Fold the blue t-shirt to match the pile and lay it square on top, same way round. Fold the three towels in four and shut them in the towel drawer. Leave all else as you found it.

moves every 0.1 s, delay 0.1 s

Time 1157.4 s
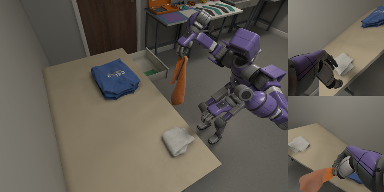C547 R560638466500600500412500453001t514541623i521555625m503557625r488551622e588636537 L591687384487599496594514532043t515482624i521424626m504424626r487424622e686673373

hold
hold
hold
hold
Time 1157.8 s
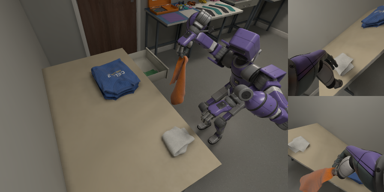C547 R560638466500600500412500453001t514541623i521555625m503557625r488551622e588636537 L591687384487599496594514532043t515482624i521424626m504424626r487424622e686673373

hold
hold
hold
hold
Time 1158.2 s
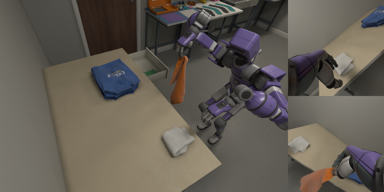C547 R560638466500600500412500453001t514541623i521555625m503557625r488551622e588636537 L591687384487599496594514532043t515482624i521424626m504424626r487424622e686673373

hold
hold
hold
hold
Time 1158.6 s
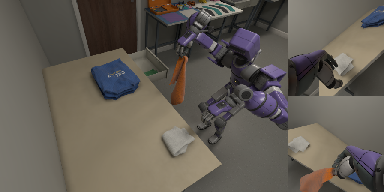C547 R560638466500600500412500453001t514541623i521555625m503557625r488551622e588636537 L591687384487599496594514532043t515482624i521424626m504424626r487424622e686673373

hold
hold
hold
hold
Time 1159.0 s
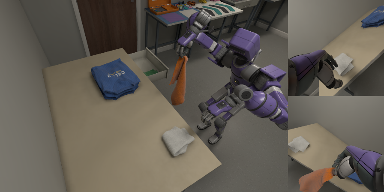C547 R560638466500600500412500453001t514541623i521555625m503557625r488551622e588636537 L591687384487599496594514532043t515482624i521424626m504424626r487424622e686673373

hold
hold
hold
hold
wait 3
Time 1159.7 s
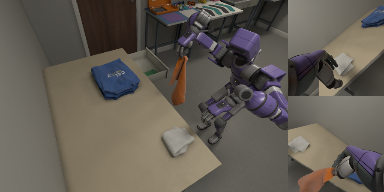C547 R560638466500600500412500453001t514541623i521555625m503557625r488551622e588636537 L591687384487599496594514532043t515482624i521424626m504424626r487424622e686673373

hold
hold
hold
hold
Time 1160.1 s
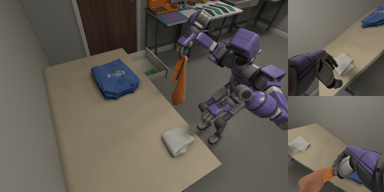C547 R560638466500600500412500453001t514541623i521555625m503557625r488551622e588636537 L591687384487599496594514532043t515482624i521424626m504424626r487424622e686673373

hold
hold
hold
hold
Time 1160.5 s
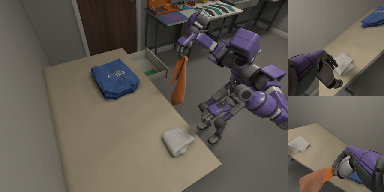C547 R560638466500600500412500453001t514541623i521555625m503557625r488551622e588636537 L591687384487599496594514532043t515482624i521424626m504424626r487424622e686673373

hold
hold
hold
hold
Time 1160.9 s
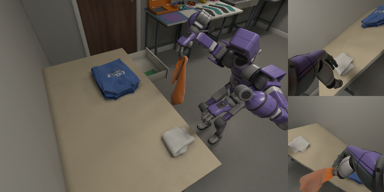C547 R560638466500600500412500453001t514541623i521555625m503557625r488551622e588636537 L591687384487599496594514532043t515482624i521424626m504424626r487424622e686673373

hold
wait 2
R500499499500501501500
R499498497500503502500
R499496495500505503500
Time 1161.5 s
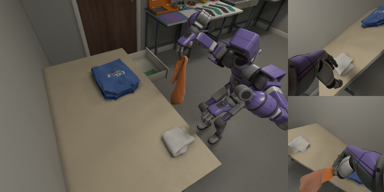C547 R560638466500600500412500453001t514541623i521555625m503557625r488551622e589636537 L591687384487599496594514532043t515482624i521424626m504424626r487424622e686673373

R499494494499506504500
R498493492499508505500
R498493491499509506500
R498493490499510506500
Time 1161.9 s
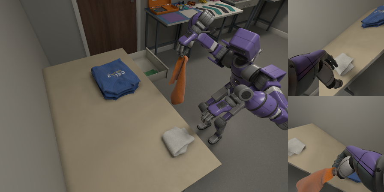C547 R560636464495600499409495459001t514541623i521555625m503557625r488551622e590634534 L591687384487599496594514532043t515482624i521424626m504424626r487424622e686673373

R498492490499510506500
R497492490499511506500
R498492489499511507500
R498492490500510507500
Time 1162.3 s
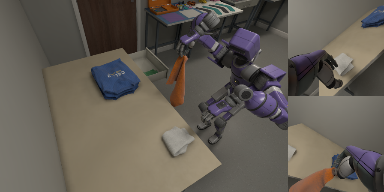C547 R558633459486599500404486474001t514541623i521555625m503558625r488551622e592630528 L591687384487599496594514532043t515482624i521424626m504424626r487424622e686673373

R498492490500510507500
R497492490499510506500
R497493489499510506500
R498492489499510506500
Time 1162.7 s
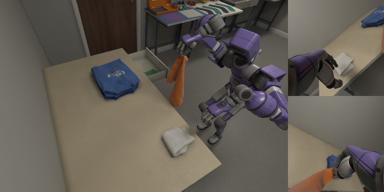C547 R557630455477597502403477489001t513541623i521555625m503558625r488551622e596628522 L591687384487599496594514532043t515482624i521424626m504424626r487424622e686673373

R498492489499510507500
R498492490499510507500
R497493490499510507500
R497493489499510506500
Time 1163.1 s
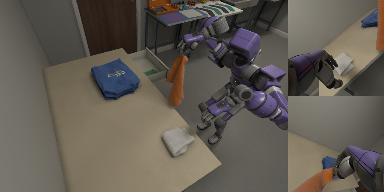C547 R556626451469595504405469502000t513541623i521555625m503558625r488551622e600626514 L591687384487599496594514532043t515482624i521424626m504424626r487424622e686673373

R498493489499510506500e511501476
R498493490500509506500e511503477
R498495492500507505500
R498496495500506504500
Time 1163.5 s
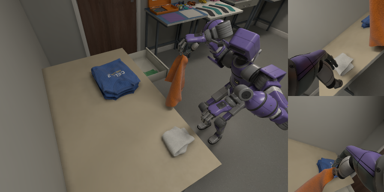C547 R554624447463593507409462514000t513541623i521555625m503558625r488551622e605626504 L591687384487599496594514532043t515482624i521424626m504424626r487424622e686673373

R499497496499504503500
R500498498
Rm501493497
hold
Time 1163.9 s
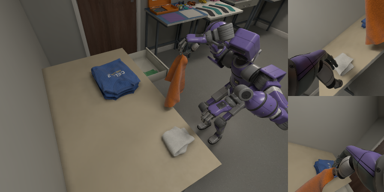C547 R554622445459591510412458521000t513541623i521555625m503558625r488551622e607626500 L591687384487599496594514532043t515482624i521424626m504424626r487424622e686673373

hold
hold
hold
hold
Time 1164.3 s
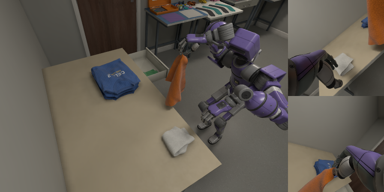C547 R554622445459591509412458521000t514541623i521555625m504558625r488551622e607626500 L591687384487599496594514532043t515482624i521424626m504424626r487424622e686673373

B501500500
B506503500
B516509500
B529518500
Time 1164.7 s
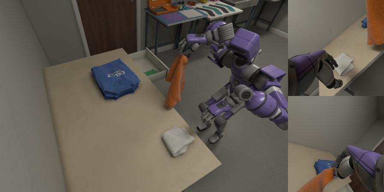C547 R553622445459591509412458521000t514541623i521555625m504558625r488551622e607626500 L590687384487599495594514532043t515482624i521424626m504424626r487424622e686673373

B541525500
B549530500
B554532499
B552531499
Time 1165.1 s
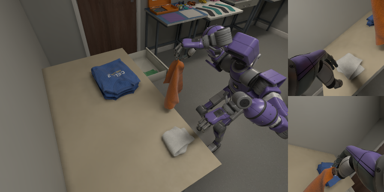C547 R545622430459591509412458521000t514541623i521555625m504558625r488551622e598626485 L582687368487599495594514532043t515482624i521424626m504424626r487424622e677673358

B546527500
B539523500
B528516500
B514508500
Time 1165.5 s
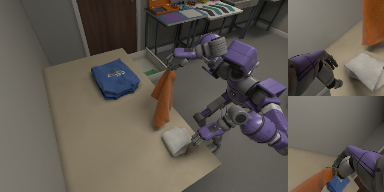C547 R532622410459591510412458521000t514541623i521555625m504558625r488551622e586626465 L569687348487599496594514532043t515482624i521424626m504424626r487424622e665673338

hold
hold
hold
hold
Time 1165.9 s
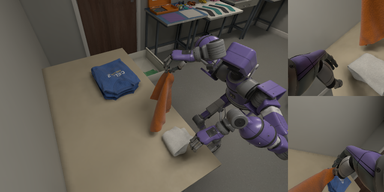C547 R531622407459591510412458521000t514541623i521555625m504558625r488551622e584626462 L568687346487599496594514532043t515482624i521424626m504424626r487424622e663673335

hold
hold
hold
hold
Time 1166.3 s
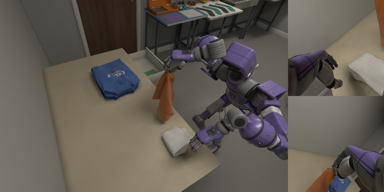C547 R530622407459591510412458521000t514541623i521555625m504558625r488551622e584626462 L567687345487599496594514532043t515482624i521424626m504424626r487424622e663673335

hold
hold
hold
hold
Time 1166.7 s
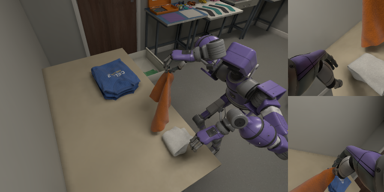C547 R530622407459591510412458521000t514541623i521555625m504558625r488551622e584626462 L567687345487599496594514532043t515482624i521424626m504424626r487424622e663673335

hold
hold
hold
hold
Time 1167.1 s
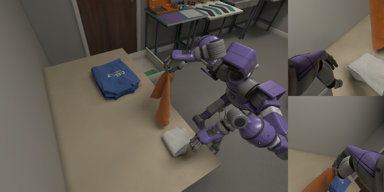C547 R530622407459591510412458521000t514541623i521555625m504558625r488551622e584626462 L567687345487599496594514532043t515482624i521424626m504424626r487424622e663673335

hold
hold
hold
hold
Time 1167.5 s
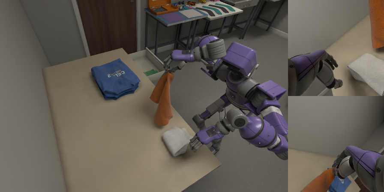C547 R530622407459591510412458521000t514541623i521555625m504558625r488551622e584626462 L567687345487599496594514532043t515482624i521424626m504424626r487424622e663673335

hold
hold
hold
hold
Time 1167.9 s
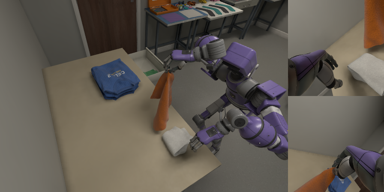C547 R530622407459591510412458521000t514541623i521555625m504558625r488551622e584626462 L567687345487599496594514532043t515482624i521424626m504424626r487424622e663673335

hold
hold
hold
hold
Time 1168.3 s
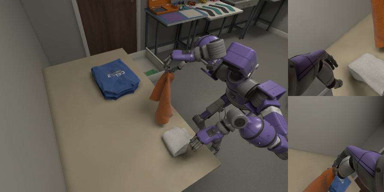C547 R530622407459591510412458521000t514541623i521555625m504558625r488551622e584626462 L567687345487599496594514532043t515482624i521424626m504424626r487424622e663673335

hold
hold
hold
hold
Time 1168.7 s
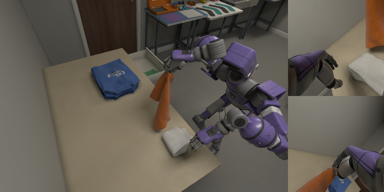C547 R530622407459591510412458521000t514541623i521555625m504558625r488551622e584626462 L567687345487599496594514532043t515482624i521424626m504424626r487424622e663673335

hold
hold
hold
hold
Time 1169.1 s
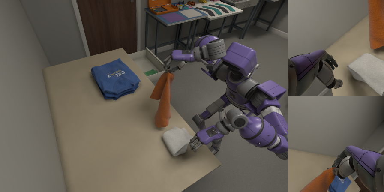C547 R530622407459591510412458521000t514541623i521555625m504558625r488551622e584626462 L567687345487599496594514532043t515482624i521424626m504424626r487424622e663673335

hold
hold
hold
hold
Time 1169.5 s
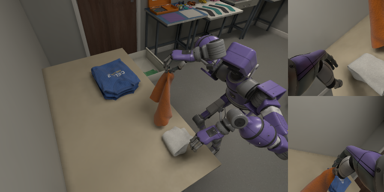C547 R530622407459591510412458521000t514541623i521555625m504558625r488551622e584626462 L567687345487599496594514532043t515482624i521424626m504424626r487424622e663673335

hold
hold
hold
hold
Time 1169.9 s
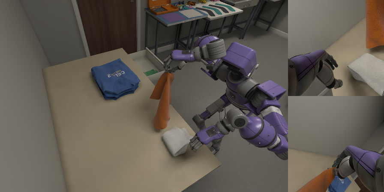C547 R530622407459591510412458521000t514541623i521555625m504558625r488551622e584626462 L567687345487599496594514532043t515482624i521424626m504424626r487424622e663673335

hold
hold
hold
hold
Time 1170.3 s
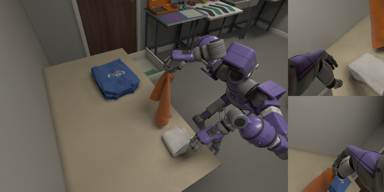C547 R530622407459591510412458521000t514541623i521555625m504558625r488551622e584626462 L567687345487599496594514532043t515482624i521424626m504424626r487424622e663673335

hold
hold
hold
hold
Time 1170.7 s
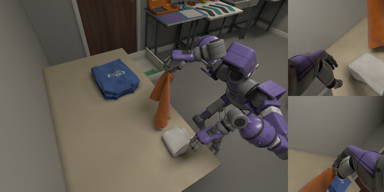C547 R530622407459591510412458521000t514541623i521555625m504558625r488551622e584626462 L567687345487599496594514532043t515482624i521424626m504424626r487424622e663673335

hold
hold
hold
hold
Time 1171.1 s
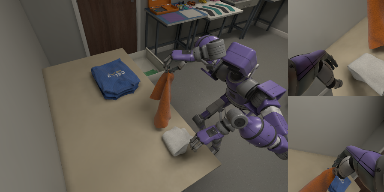C547 R530622407459591510412458521000t514541623i521555625m504558625r488551622e584626462 L567687345487599496594514532043t515482624i521424626m504424626r487424622e663673335

hold
hold
hold
hold
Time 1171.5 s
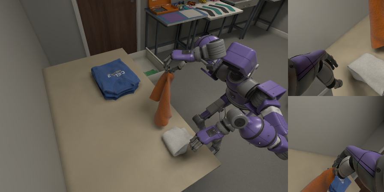C547 R530622407459591510412458521000t514541623i521555625m504558625r488551622e584626462 L567687345487599496594514532043t515482624i521424626m504424626r487424622e663673335

hold
hold
hold
hold
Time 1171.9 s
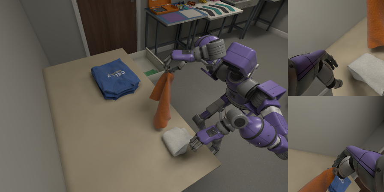C547 R530622407459591510412458521000t514541623i521555625m504558625r488551622e584626462 L567687345487599496594514532043t515482624i521424626m504424626r487424622e663673335

hold
hold
hold
hold
